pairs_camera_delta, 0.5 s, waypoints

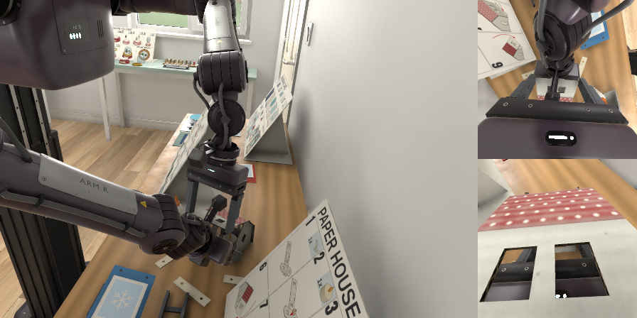R -38 215 718, 30 37 88, 86 30 -42, 73. L -59 117 606, -18 94 29, -86 -30 42, 88. Base. Camera 1280, 8 -88 -46

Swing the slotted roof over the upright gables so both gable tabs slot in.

R: position x=+0 y=+0 z=+0 rotation rx=+0.0 ry=-0.2 rz=+0.0 grip=+27 | L: position x=-1 y=+2 z=+1 rotation rx=-0.1 ry=+0.0 rz=+0.1 grip=+14 | base forward=+0 left=+0 turn_left=+0.0
